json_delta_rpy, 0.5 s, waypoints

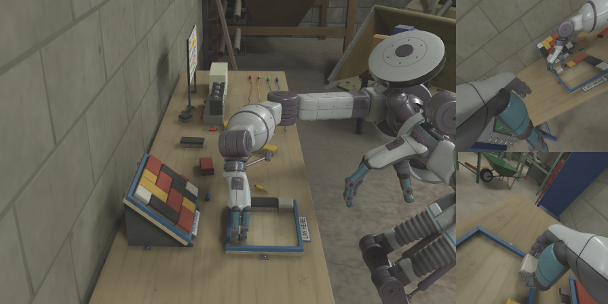R 735 420 62, 1 0 -100, 6 100 0, 42, tips 22 26 153, 30 88 154, 6 89 154. L 414 624 290, 0 0 -100, -100 0 0, 119, tips 21 14 152, 30 -130 154, 6 -130 154. Base. Camera 791 1681 914, -1 -90 -43, -100 1 0

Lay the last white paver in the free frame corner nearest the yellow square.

{"right": {"position": {"x": -0.3, "y": 0.0, "z": -15.2}, "grip": 0.23, "thumb": {"thumb_x": 1.6, "thumb_y": 19.4, "thumb_z": -3.7}, "index": {"index_x": -0.2, "index_y": -12.7, "index_z": -2.8}, "middle": {"middle_x": 0.2, "middle_y": -6.0, "middle_z": -1.5}}, "left": {"position": {"x": 0.1, "y": 0.1, "z": 0.0}}, "base": {"forward": 0.0, "left": 0.1, "turn_left": 0.0}}
